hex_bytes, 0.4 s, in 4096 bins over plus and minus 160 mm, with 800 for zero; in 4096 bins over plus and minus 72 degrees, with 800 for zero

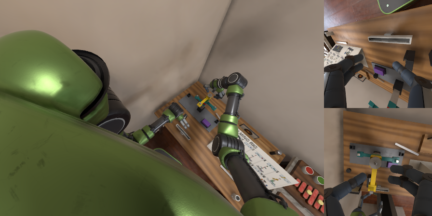R 353 720 455, 8 99 9, 79 -1 -61, 44, tips 0 -32 129, 12 32 132, -12 27 130. L 172 880 290, 50 81 -31, -33 51 79, 66, tips 0 42 145, 12 -41 146, -12 -41 146. Base. Camera 1029, 0 90 43, 100 0 0

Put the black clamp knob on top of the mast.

64EB7476B7E67E7905A28800800800800800800800800800667BF27A37288E5963793800800800800800800800800800800800800
